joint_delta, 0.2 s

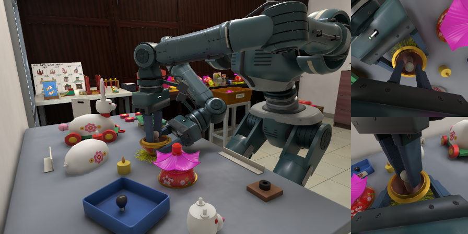R joints 91 -9 -126 88 -151 89 128, 537 45 22, 91 -15 -39, -16 -99 1, 84. L joints 95 13 -102 70 -81 81 -4, 537 43 56, -1 0 -100, 86 50 -1, 31. Torso joints 257. Base. Camera 798 576 262, -51 -82 -26, -85 53 -3

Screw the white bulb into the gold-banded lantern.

R500500500500500500500490 L505497491498507498772500 B500500500
